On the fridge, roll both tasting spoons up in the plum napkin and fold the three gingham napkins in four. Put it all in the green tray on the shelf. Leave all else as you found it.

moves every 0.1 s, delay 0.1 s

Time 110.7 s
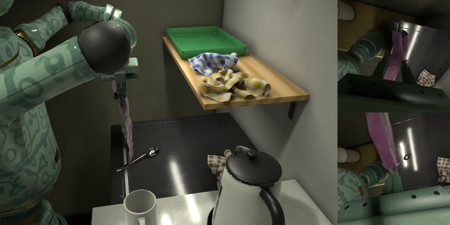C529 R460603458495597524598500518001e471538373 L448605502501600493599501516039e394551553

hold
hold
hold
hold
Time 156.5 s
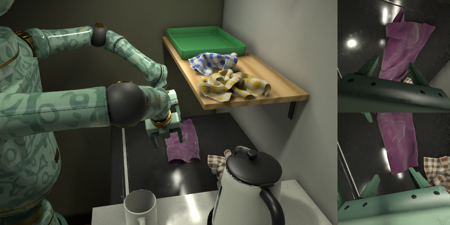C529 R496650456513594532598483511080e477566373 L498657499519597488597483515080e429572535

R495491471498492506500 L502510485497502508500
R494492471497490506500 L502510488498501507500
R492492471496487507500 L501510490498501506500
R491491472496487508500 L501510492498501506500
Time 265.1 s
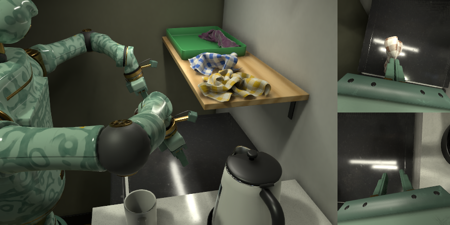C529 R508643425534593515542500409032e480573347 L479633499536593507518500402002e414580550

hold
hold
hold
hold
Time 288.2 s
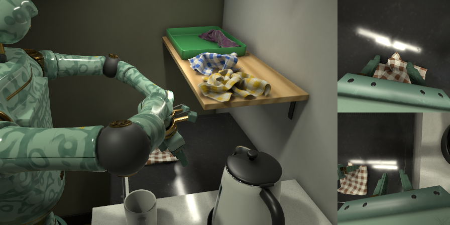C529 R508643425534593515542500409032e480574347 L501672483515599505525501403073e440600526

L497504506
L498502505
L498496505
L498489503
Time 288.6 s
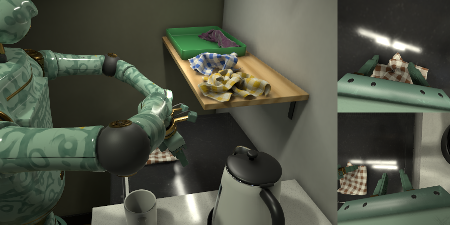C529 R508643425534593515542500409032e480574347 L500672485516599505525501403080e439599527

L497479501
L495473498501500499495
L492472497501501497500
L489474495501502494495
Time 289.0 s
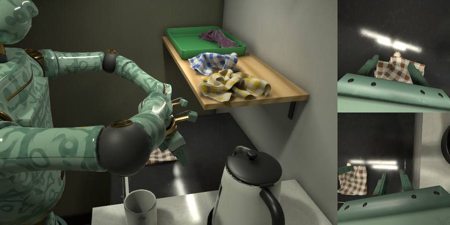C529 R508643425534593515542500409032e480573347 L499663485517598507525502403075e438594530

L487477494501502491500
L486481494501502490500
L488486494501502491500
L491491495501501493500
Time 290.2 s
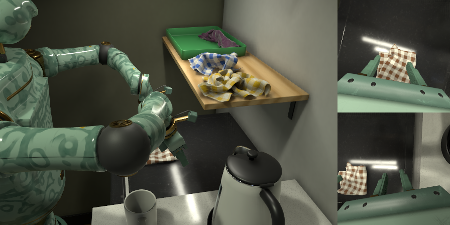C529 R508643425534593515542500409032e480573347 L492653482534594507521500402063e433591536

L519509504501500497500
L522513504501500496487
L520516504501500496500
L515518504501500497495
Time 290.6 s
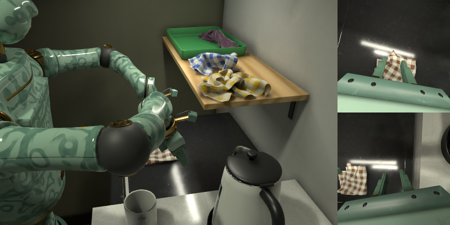C529 R508643425534593515542500409032e480573347 L501657483538592509522500402038e435595533

L511520503500500498500
L508522502
L504521500
L501519500
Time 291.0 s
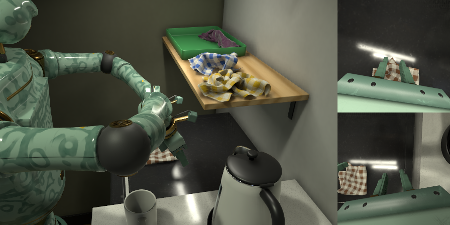C529 R508643425534593515542500409032e480573347 L505666484540591509522500402033e436600531

L500515500
L500511500
hold
hold
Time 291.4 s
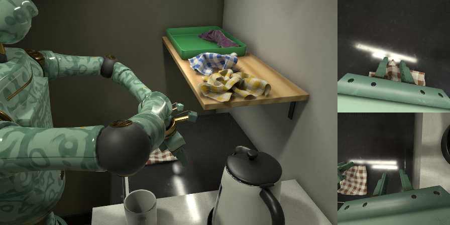C529 R508643425534593515542500409032e480573347 L505672484540591509521500402033e436603530

hold
hold
L499502500500500500493
hold
hold
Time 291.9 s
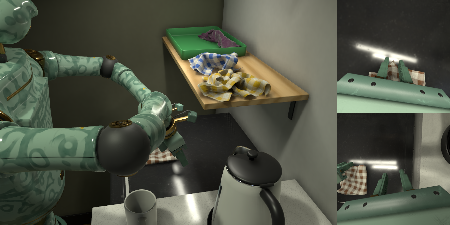C529 R508643425534593515542500409032e480574347 L505672484540591509521500402026e436603530

hold
L500502500500500500493
hold
hold
hold
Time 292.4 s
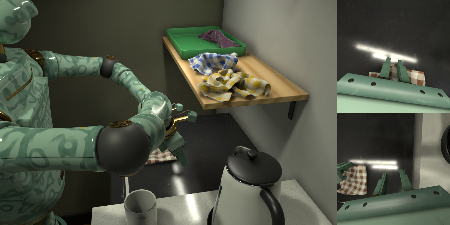C529 R508643425535593515542500409032e480574347 L505672484541591509521500402019e436603530

L500502500499500500493
hold
hold
hold
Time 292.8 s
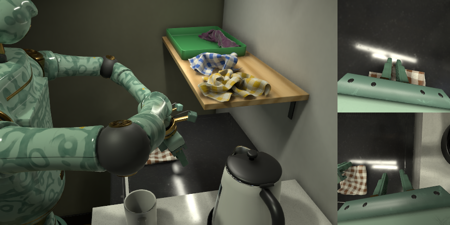C529 R508643425535593515542500409032e480574347 L505672484541591509522500402012e436603530

L500502500500500501496
hold
hold
hold
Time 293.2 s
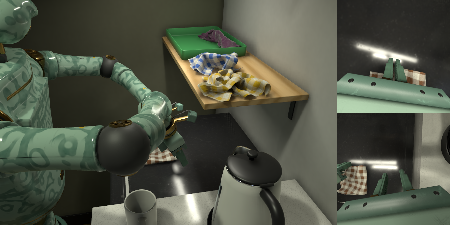C529 R508643425534593515542500409032e480574347 L505672485540591509522500402007e436603530

L501501498500500500495
hold
hold
L501501499499500499500
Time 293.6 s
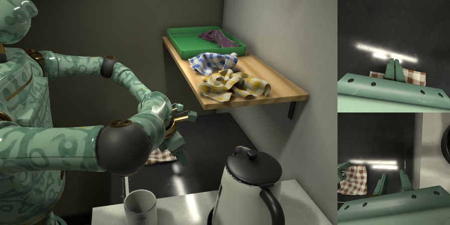C529 R508643425534593515542500409032e480574347 L505672484540591510522501402002e436603530

hold
hold
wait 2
L500496497
L499489496
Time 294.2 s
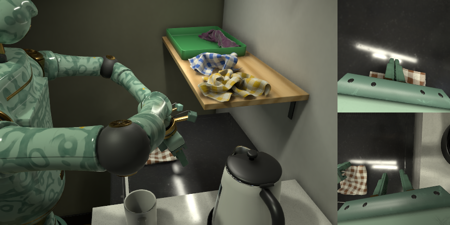C529 R508643425534593515542500409032e480574347 L505672484540591509522500402002e436603530

L498480494500500499500
L496476493501500498500
L496475491501500498500e504484500
L497476489501500498500
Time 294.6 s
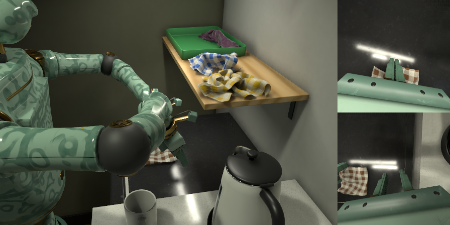C529 R508643425534593515542500409032e480573347 L504663481542590509521500402002e437598531

L497476486500500498500
L496477485500500497500
L496478484501500497500
L497477484501500497500
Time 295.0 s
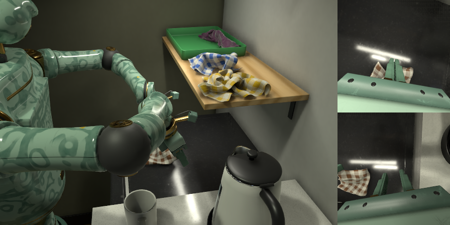C529 R508643425534593515542500409032e480573347 L503653475546588510521500402002e439593529

L497477486501500497500
L496476487501500496500
L495475489501500496500
L496475491501500496500
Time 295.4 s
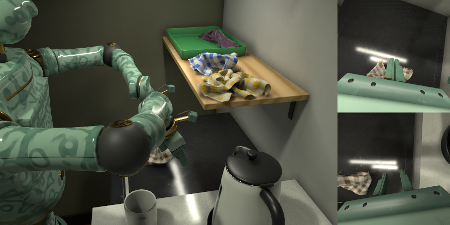C529 R508643425534593515542500409032e480573347 L501643470551585511521500402002e441587527

L497477492501500497500
L497480493501500497500
L497484495
L498489497500500498500
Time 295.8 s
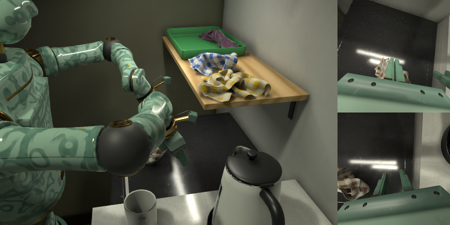C529 R508643425534593515542500409032e480573347 L500635467554583512521500402002e442582526

L499494499
hold
L499499500
hold
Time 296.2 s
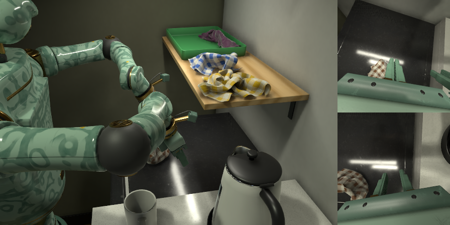C529 R508643425534593515542500409032e480573347 L500633467555583512521500402002e442582526

hold
hold
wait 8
L497492501
L494484503500499499500
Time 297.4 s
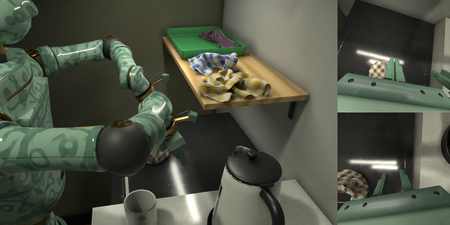C529 R508643425534593515542500409032e480574347 L500632467555583512521500402002e442581526

L492476505501499498500
L490471507501500497500
L490469509501500497500
L490468509501500498500
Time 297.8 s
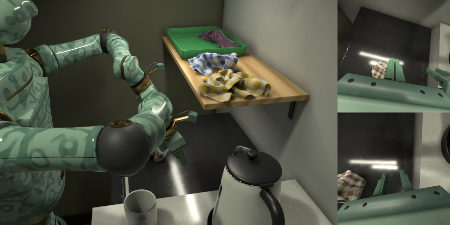C529 R508643425534593515542500409032e480573347 L496621470558580513521500402002e438574530

L492468509501500498500
L493468510501500498500
L494468511501500497500
L495468511500500497500
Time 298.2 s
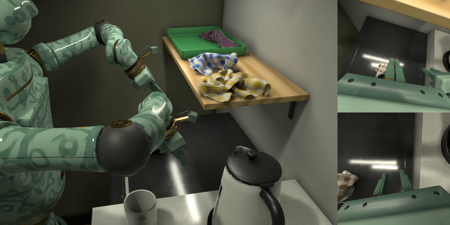C529 R508643425534593515542500409032e480574347 L493608474561578513521500402002e433566533

L495468511500500497500
L495469512501499497500
L496471511
L497475510501500498500
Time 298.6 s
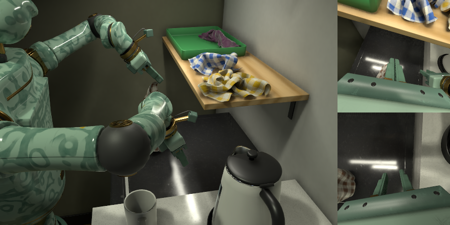C529 R508643425534593515542500409032e480574347 L492595479564575514522500402002e428561536

L498481508
L498487506
L499493503500500499500
hold
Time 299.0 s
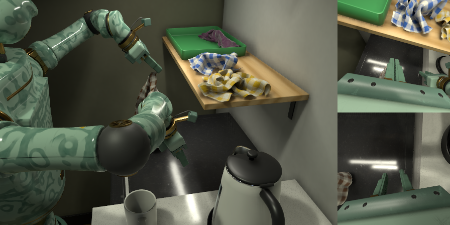C529 R508643425534593515542500409032e480573347 L491589481565574514521500402002e425559538

hold
hold
hold
hold
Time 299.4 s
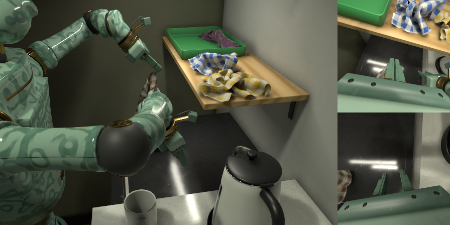C529 R508643425534593515542500409032e480573347 L491589481566574514521500402002e425559538

hold
hold
hold
hold
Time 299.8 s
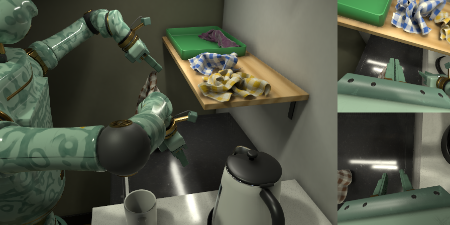C529 R508643425534593515542500409032e480573347 L491589481566574514521500402002e425559538

hold
hold
hold
hold
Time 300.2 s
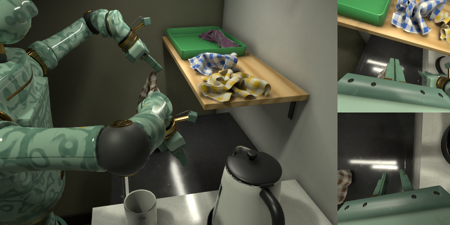C529 R508643425534593515542500409032e480573347 L491589481566574514521500402002e425559538

hold
hold
hold
hold
hold
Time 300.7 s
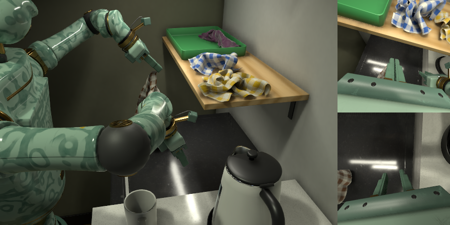C529 R508643425534593515542500409032e480573347 L491589481566574514521500402002e425559538

hold
hold
L501506502500498500500
L503513505500496499500
L506521508501494498500
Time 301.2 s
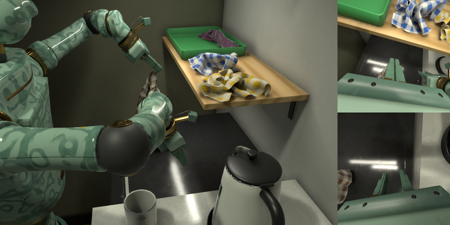C529 R508643425534593515542500409032e480573347 L492591482566574515523500403002e426560538

L507525510501493497500
L508526511501493497500
L508527512501494496500
L509526512501495496500
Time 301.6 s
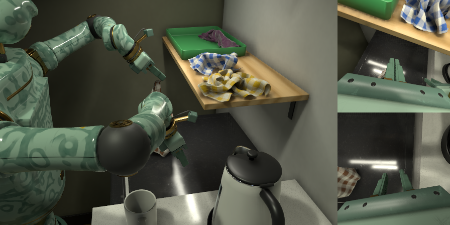C529 R508643425534593515542500409032e480573347 L495601486567571523532500405002e428566539

L509526512502497496500
L509525513502498495500
L509525514502498494500
L509525515503498493500
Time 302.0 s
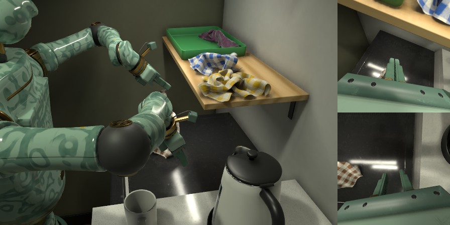C529 R508643425534593515542500409032e480573347 L499613491570566527536500407002e428575541

L510524514503499493500
L510524515502499494500
L511523516502499496500
L511522516501500497500
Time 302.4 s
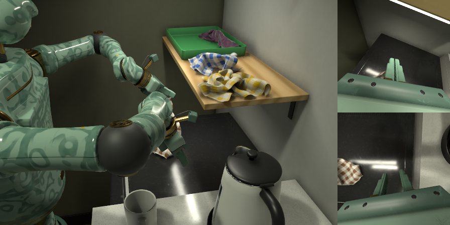C529 R508643425534593515542500409032e480573347 L503623498575559531538500408002e426583542

L512521515
L512520515
L513520517
L514520517
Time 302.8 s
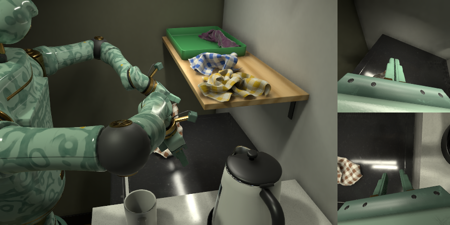C529 R508643425534593515542500409032e480573347 L509632504576557531538500407002e424588544

L516519518500500501500
L516518517
L517517518499500501500
L515516517499500502500
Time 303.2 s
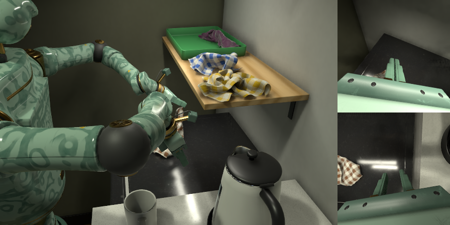C529 R508643425534593515542500409032e480573347 L516641512575558531538500408002e425591543

L513513515499500502500
L510509511499500502500
L507506507
L503502503
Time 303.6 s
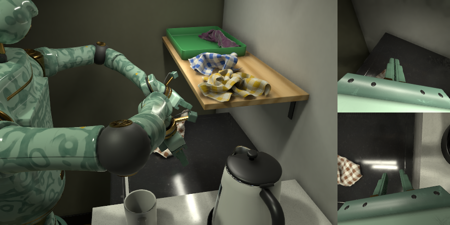C529 R508643425534593515542500409032e480573347 L521646517573561530538500407002e426592542

L501500501
hold
hold
hold
R496499506500497500500 L500501500499500502500
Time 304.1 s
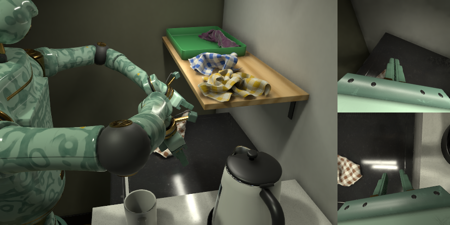C529 R508643425534593515542500409032e480573347 L522646518573561530538500407002e426592542

R493499513500492500500 L501502501499500503500
R489498520500488499500 L501503502498501504500
R487498525500485499500 L502504502498501505500
R486498528500484499500 L502505503498501506500
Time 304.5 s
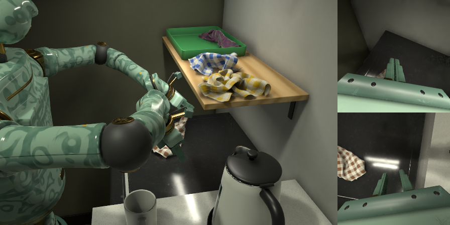C529 R504643433532592520555499417032e481574351 L523648519570566528537500407002e427591541

R486499529501484499497 L502505502498501506500e505494497
R486499528501484499497 L502505502497501505500e505494497
R485499529501484499500 L502504502497501505500
R486499529501484499500 L502504502498501505500
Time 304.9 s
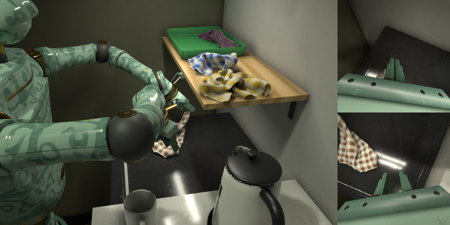C529 R499643445528592528573499432029e482574359 L524650520565572525536500407002e428589540

R486499530502484500500 L502505501498500505500
R486499530502485500500 L502505501498500505500
R486499530502485499500 L502504501498500505500
R485500531502485499500 L502504502498501505500
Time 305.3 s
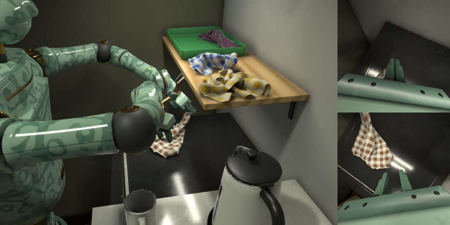C529 R493643458521591536586499450029e482576367 L525653520559577522535500406002e430589538

R485501530503485499497 L502504502498500505500
R486503531503485499497 L502505501498500505500
R486506531504485499500 L503505501498500505500
R485508532504485500500 L502505501498500505500
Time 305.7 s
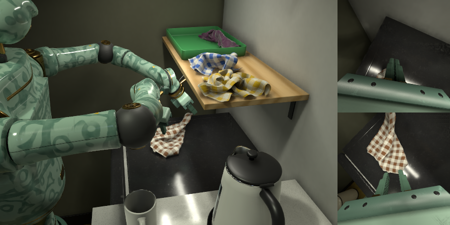C529 R487644471514589543595500470026e481580376 L526655521553582520535500406002e433589536

R485510532504485500500 L502504501498500504500
R486511532505485499500 L502505501498500504500
R486513532505485499500 L502505502499500504500
R485515533505484499500 L502505502499500505500
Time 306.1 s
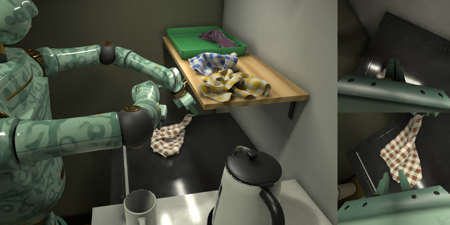C529 R481649485504586550600501492026e479588386 L527657522548586517535499406002e435590534

R485516533505485500500 L502504501498500505500
R487515530506486500500 L502504501498500504500
R489513526505488500500 L502503501499500503500
R491510519504491499500 L501502500
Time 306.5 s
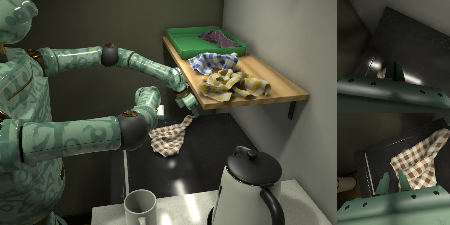C529 R476655498493583556599501512026e474596395 L528659522543589515535500406002e437591531

R493507514503494500500 L500501500500500501500
R496503507502497500500 L500501500500500501500
L500500500
R500500499
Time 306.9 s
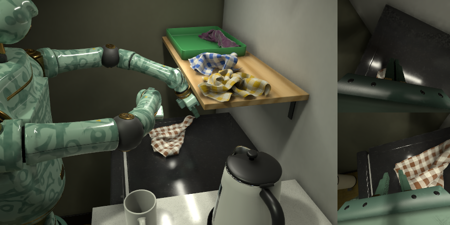C529 R474657502489581558598500518026e471599399 L529660522541590515535500406002e438591530

hold
R500500500
R501502503502503500500
R502505506504507500500
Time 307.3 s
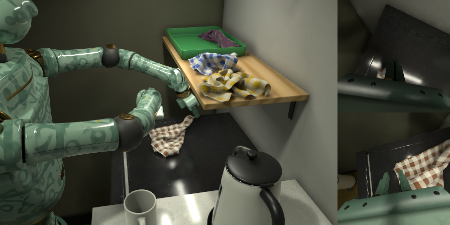C529 R475658502490580559599500516026e471600399 L528660522542590515535500406002e438591530

R503509509506510500500
R504511511507511500500
R504513512507510501500
R503513511506508501500
